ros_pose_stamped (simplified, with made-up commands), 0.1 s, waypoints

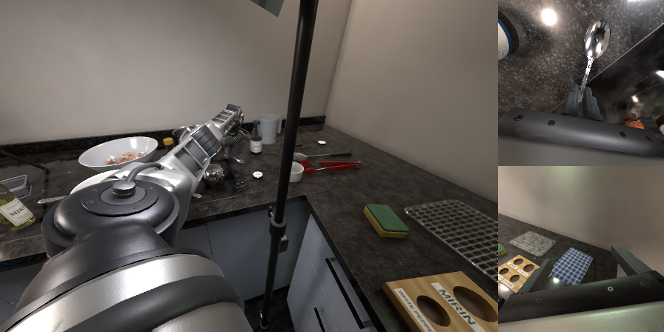R 223 -380 420, 95 -12 -29, 2 -91 42, 110. L 416 705 25, -5 20 -98, -98 -22 1, 10. Base. Head 55 32. Camera 91 73 402, 49 69 -53, 82 -57 0
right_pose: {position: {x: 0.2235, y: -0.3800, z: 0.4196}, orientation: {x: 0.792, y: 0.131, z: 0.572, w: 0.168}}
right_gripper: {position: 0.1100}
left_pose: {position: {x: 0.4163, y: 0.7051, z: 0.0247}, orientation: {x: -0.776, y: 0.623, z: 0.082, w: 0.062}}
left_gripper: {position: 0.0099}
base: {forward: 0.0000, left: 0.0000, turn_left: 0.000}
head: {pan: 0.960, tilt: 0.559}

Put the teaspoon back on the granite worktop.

right_pose: {position: {x: 0.2241, y: -0.3797, z: 0.4194}, orientation: {x: 0.792, y: 0.131, z: 0.572, w: 0.168}}
left_pose: {position: {x: 0.4161, y: 0.7064, z: 0.0186}, orientation: {x: -0.776, y: 0.622, z: 0.083, w: 0.064}}
left_gripper: {position: 0.0000}
head: {pan: 0.957, tilt: 0.558}
